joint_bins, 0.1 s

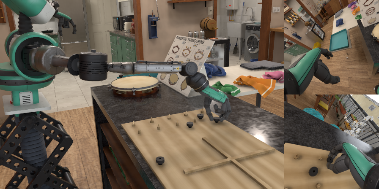R joints 89 66 -91 51 78 -48 24, 584 -637 31, 1 0 -100, 83 -55 1, 19, tips 15 31 124, 23 64 125, 6 64 125, -10 40 65, -21 39 59. L joints 133 99 -73 130 92 -108 43, 307 382 319, 3 -1 -100, -96 -28 -3, 75, tips 15 -2 124, 24 -92 125, 7 -92 125, -10 -40 66, -21 -39 60. Torso joints 279. Base. Camera -96 -1372 444, 43 85 -30, 88 -47 -6

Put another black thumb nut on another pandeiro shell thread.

132 129 130 129 127 123 125 8 128 128 128 128 128 128 128 128 128 128 128 127 128 128 128 128 128 128 128 128 128 128 199 128 128 128 128 128 128 128 128 128 128 128 128 128 128 128 128 128 128 128
